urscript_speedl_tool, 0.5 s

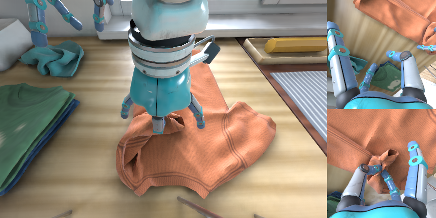R -3 202 111, -1 100 -1, -14 -1 -99, 0, tips 0 -8 121, 75 0 122, 0 5 120, -75 0 122. L -148 95 263, 3 100 -1, 96 -3 -26, 33, tips 0 24 123, 96 0 109, 0 -23 124, -96 0 109. Base. Head 0 56. Camera 239, 0 83 56, 100 0 0

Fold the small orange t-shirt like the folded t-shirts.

speedl(in_tool([0.045, 0.012, -0.008, -0.06, 0.02, 0.13]), a=5) # right
rq_move(254) # right
set_thumb([0.000, 0.000, 0.000]) # right
set_index([0.000, 0.000, 0.000]) # right
set_middle([0.000, 0.000, 0.000]) # right
set_ring([0.000, 0.000, 0.000]) # right
speedl(in_tool([0.000, 0.000, 0.000, 0.00, 0.00, 0.00]), a=5) # left
rq_move(187) # left
set_thumb([0.000, 0.000, 0.000]) # left
set_index([0.000, 0.000, 0.000]) # left
set_middle([0.000, 0.000, 0.000]) # left
set_ring([0.000, 0.000, 0.000]) # left
set_base([0.000, 0.000, 0.000])
set_head([0.00, 0.00])
